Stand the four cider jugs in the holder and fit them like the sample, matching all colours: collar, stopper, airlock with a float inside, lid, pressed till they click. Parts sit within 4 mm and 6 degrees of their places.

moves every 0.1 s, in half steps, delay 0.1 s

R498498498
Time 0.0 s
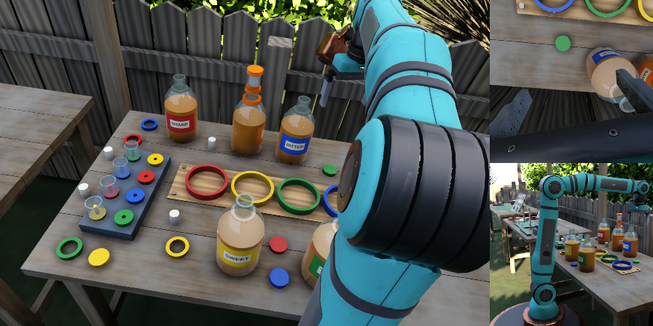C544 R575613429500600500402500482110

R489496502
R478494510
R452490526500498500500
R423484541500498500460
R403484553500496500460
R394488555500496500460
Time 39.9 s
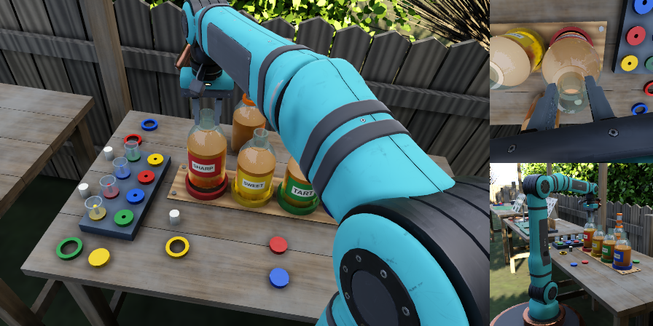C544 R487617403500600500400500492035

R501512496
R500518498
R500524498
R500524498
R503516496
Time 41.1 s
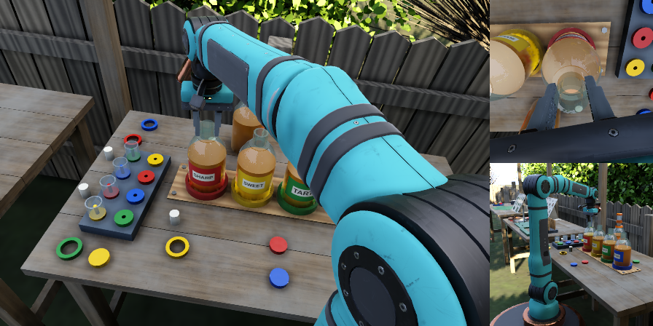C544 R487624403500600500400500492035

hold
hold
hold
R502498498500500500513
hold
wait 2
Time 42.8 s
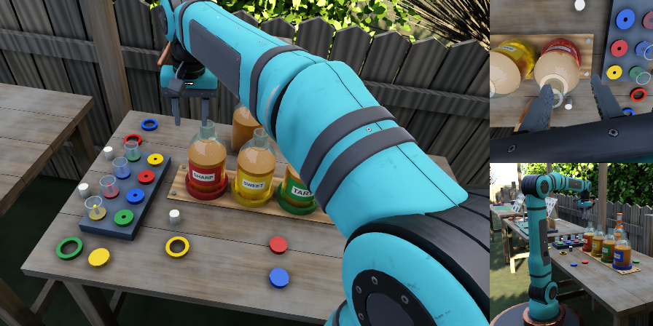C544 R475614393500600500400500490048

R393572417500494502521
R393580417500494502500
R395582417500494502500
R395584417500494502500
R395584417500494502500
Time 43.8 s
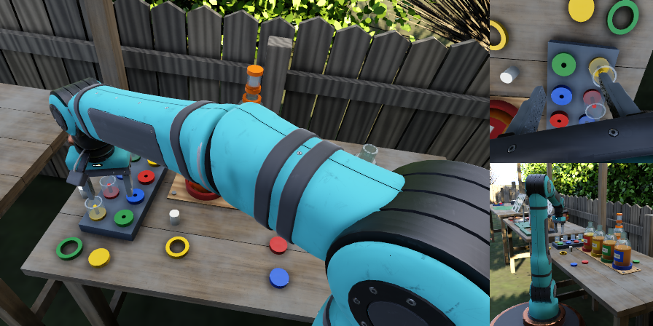C544 R433646362500600500402500482069

R399584420500494502500
R410582428
R426574439498496502500
R447560457
R466542473
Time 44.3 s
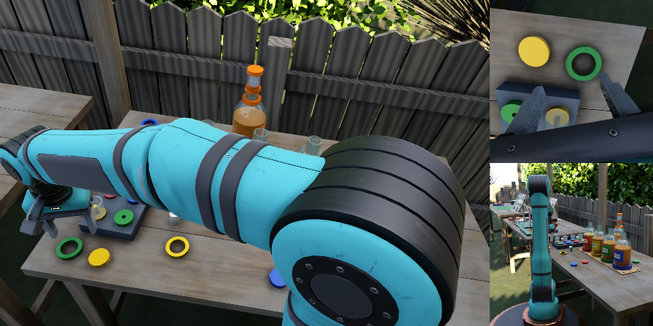C544 R416661349500600500402500479069

R483524485
hold
R499502496500500500500
hold
hold
R500518498
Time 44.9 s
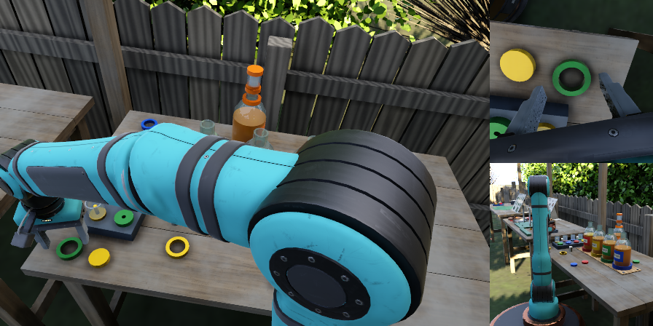C544 R414665347500600500402500479069

R500536498
R500542498
R500532498
R500518498
hold
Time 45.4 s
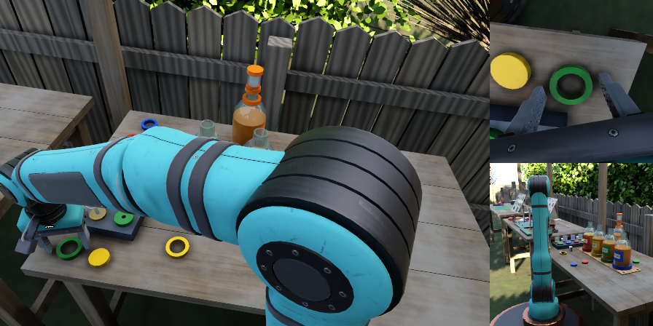C544 R413671347500600500402500479069

R502502500
R502498500502500500479
hold
hold
hold
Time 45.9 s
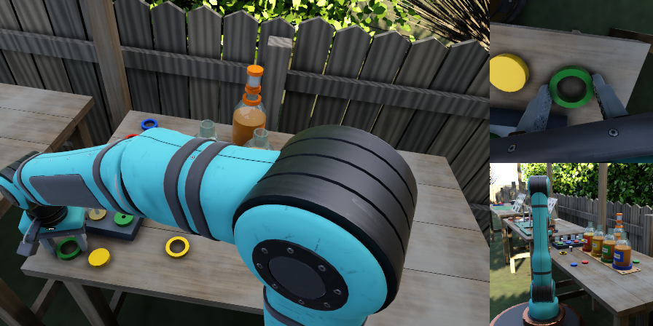C544 R413671347500600500402500479052

hold
R502498498500500500494
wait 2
R506486499
R512474502
R529456508
R550442515
R579432525
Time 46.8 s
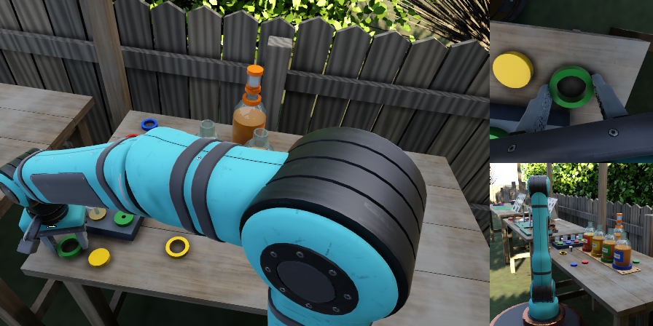C544 R416668348500600500402500479052

R602428533
R619430539
R626434542
R628436542
R630436543
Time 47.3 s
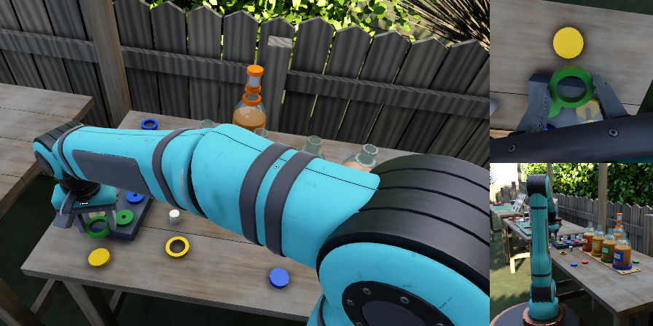C544 R436655355499600500402499479052

R630436543
R633436541
R632438543
R632438543
R632438543
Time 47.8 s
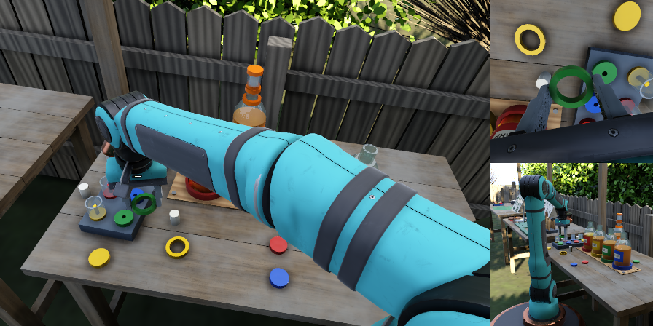C544 R461643363499600500402499479052

R630438543
R632436543
R630436543
R632436543
R632436543
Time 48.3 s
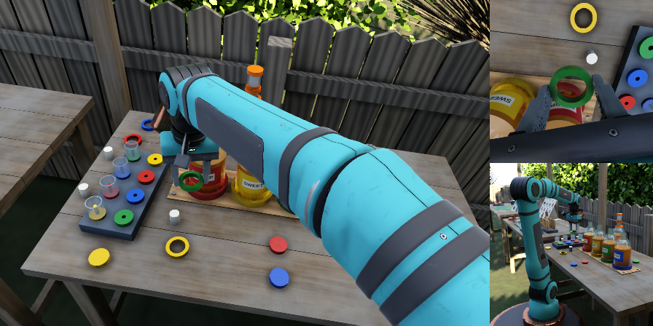C544 R486631372499600500402499479052

R632438543
R630436543
R632440543
R632442543
R636452544
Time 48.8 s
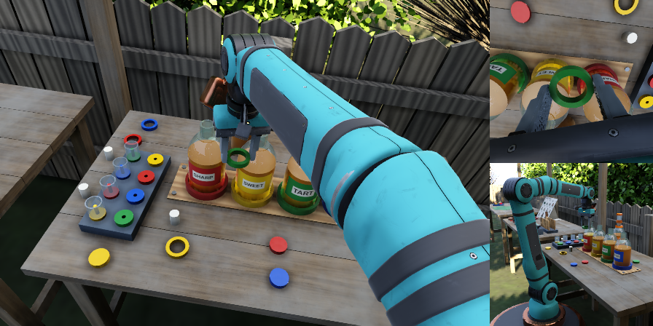C544 R511619381499600500402499479052

R638460546
R640470547
R640476547
R628488542
R611494537
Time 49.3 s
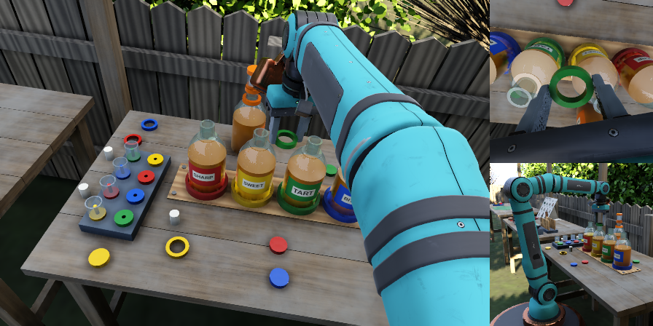C544 R538613390499600500402499479052

R584502528
R557506519
R533506510
hold
hold
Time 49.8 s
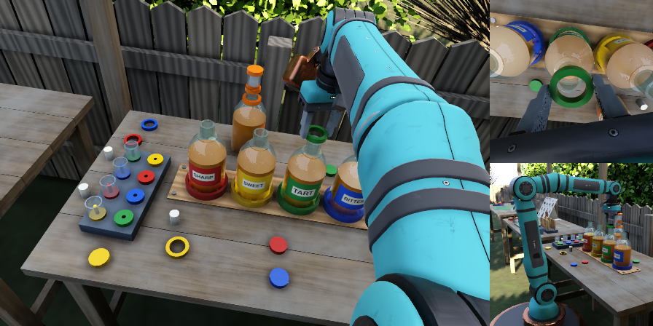C544 R552613394500600500402500479052

hold
hold
hold
R498498498
R496498497
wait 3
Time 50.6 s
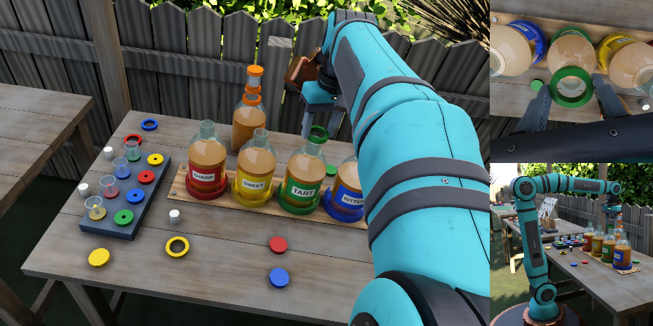C544 R552613394500600500402500479052

hold
R498506498
R498514498
R498518498
R500520498
R500526498
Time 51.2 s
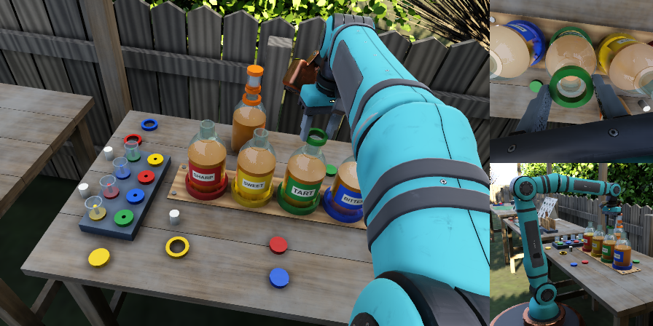C544 R551616394500600500402500479052

R500534498
R500546498
R500552498
R498538498
R498526500
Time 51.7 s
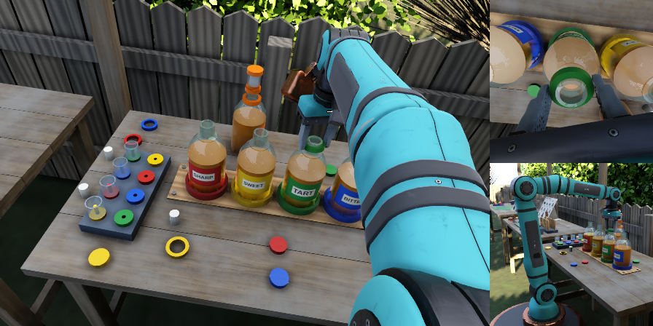C544 R552623394500600500402500479052

hold
hold
hold
R500498498
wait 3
R498498498500500500514
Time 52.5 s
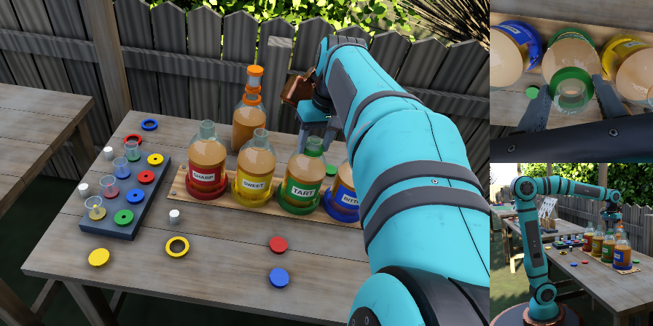C544 R552625394500600500402500479052

hold
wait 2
R500496498
R500488498
R500476500
R491456504
